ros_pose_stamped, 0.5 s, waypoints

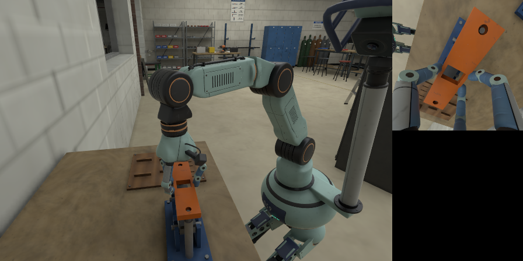R 517 107 168, -3 2 -100, 97 -26 -4, 47, tips 0 -41 147, 16 21 143, -17 21 143. Base. Camera 656 515 516, -38 -83 -41, -91 42 0
pose: {position: {x: 0.5166, y: 0.1074, z: 0.1683}, orientation: {x: -0.792, y: -0.610, z: 0.006, w: 0.019}}
gripper: {position: 0.0468}
thumb: {thumb_x: 0.0000, thumb_y: -0.0408, thumb_z: 0.1468}
index: {index_x: 0.0162, index_y: 0.0207, index_z: 0.1428}
middle: {middle_x: -0.0174, middle_y: 0.0208, middle_z: 0.1428}
base: {forward: 0.0000, left: 0.0000, turn_left: 0.000}

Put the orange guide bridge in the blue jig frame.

pose: {position: {x: 0.5163, y: 0.1073, z: 0.1511}, orientation: {x: -0.792, y: -0.610, z: 0.007, w: 0.020}}
gripper: {position: 0.0320}
thumb: {thumb_x: 0.0000, thumb_y: -0.0107, thumb_z: 0.1366}
index: {index_x: 0.0056, index_y: 0.0035, index_z: 0.1353}
middle: {middle_x: -0.0078, middle_y: 0.0048, middle_z: 0.1361}
base: {forward: -0.0001, left: 0.0000, turn_left: 0.000}
